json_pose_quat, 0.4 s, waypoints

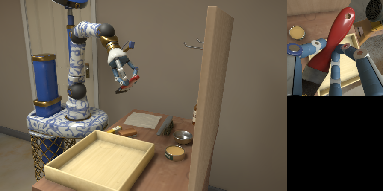R 521 -318 359, 57 -40 -72, -67 -73 -13, 11, tips 0 -27 146, 4 5 146, -5 4 145. Camera 849 -1121 584, -29 91 -31, 95 32 3
{"arm": {"position": [0.521, -0.318, 0.359], "rotation": [0.078, 0.855, -0.360, 0.365], "gripper": 0.011, "thumb": [0.000, -0.027, 0.146], "index": [0.004, 0.005, 0.146], "middle": [-0.005, 0.004, 0.145]}}

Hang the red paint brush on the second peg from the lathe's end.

{"arm": {"position": [0.522, -0.318, 0.430], "gripper": 0.032, "thumb": [0.000, 0.007, 0.127], "index": [-0.029, -0.017, 0.109], "middle": [0.028, -0.016, 0.110]}}
